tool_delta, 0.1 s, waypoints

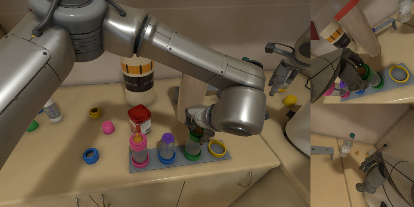R 425 322 440, 0 100 0, 61 0 80, 45, tips 14 20 134, 26 81 136, 7 82 135, -11 44 71. L 140 409 308, 0 100 1, 33 0 -94, 47, tips 13 -18 134, 26 -82 135, 7 -81 135, -11 -45 63. Base. Head -8 42. Camera 546, 0 67 74, 100 0 0

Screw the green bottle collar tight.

R501501500500500502501t500500500i500500500m500499500r500500498 L500499508499500573486t503465490i498517496m500516496r500499498 B500500500 E501499
